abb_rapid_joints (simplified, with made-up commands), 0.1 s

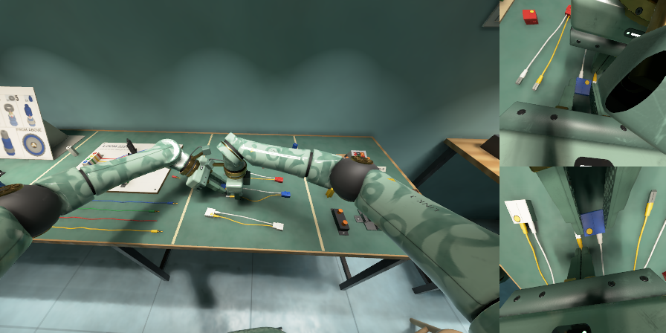R joints 81 7 -83 71 -143 106 129, 532 -2 16, 0 0 -100, 99 -15 0, 0. L joints 82 27 -91 67 142 -67 122, 565 49 33, -11 -70 -70, -99 15 0, 26. Torso joints 270. Base. Camera 176 -8 508, 71 -7 -70, -10 -99 0
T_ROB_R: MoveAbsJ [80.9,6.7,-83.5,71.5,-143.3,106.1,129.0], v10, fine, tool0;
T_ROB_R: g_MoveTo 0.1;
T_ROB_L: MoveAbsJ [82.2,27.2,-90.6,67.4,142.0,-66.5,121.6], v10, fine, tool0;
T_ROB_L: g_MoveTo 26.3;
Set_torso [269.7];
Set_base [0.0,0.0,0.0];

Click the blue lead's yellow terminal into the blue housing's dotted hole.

T_ROB_R: MoveAbsJ [81.8,9.1,-83.2,73.3,-142.5,106.9,128.0], v150, fine, tool0;
T_ROB_R: g_MoveTo 0.4;
T_ROB_L: g_MoveTo 0.3;
Set_base [0.1,0.0,0.0];
